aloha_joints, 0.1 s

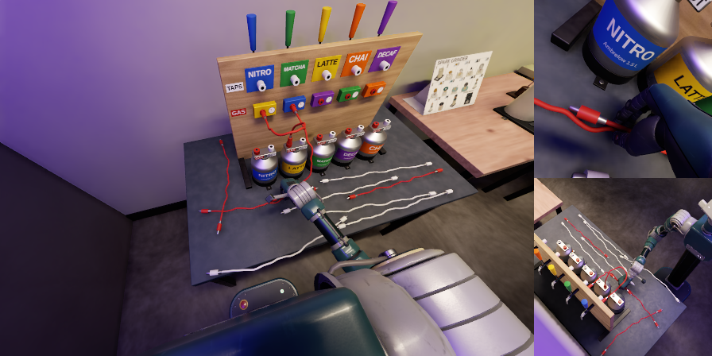R joints -7 23 -12 108 5 -63 27, 458 -204 16, 0 0 -100, 99 -12 0, 2, tips 15 37 125, 23 54 126, 6 55 125, -10 41 64, -21 39 58. Torso joints 730. Base. Head -16 56. Camera 120 -23 719, 54 -15 -83, -28 -96 0
[-0.114, 0.396, -0.201, 1.890, 0.080, -1.092, 0.474, 0.02, 0.015, 0.037, 0.125, 0.023, 0.054, 0.126, 0.006, 0.055, 0.125, -0.010, 0.041, 0.064, -0.021, 0.039, 0.058, 0.730, 0.000, 0.000, 0.000, -0.283, 0.978]

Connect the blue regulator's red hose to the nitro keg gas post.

[-0.114, 0.396, -0.201, 1.890, 0.080, -1.092, 0.473, 0.00, 0.015, 0.039, 0.124, 0.023, 0.053, 0.125, 0.006, 0.055, 0.125, -0.010, 0.041, 0.064, -0.021, 0.039, 0.058, 0.730, 0.000, 0.000, 0.000, -0.283, 0.977]
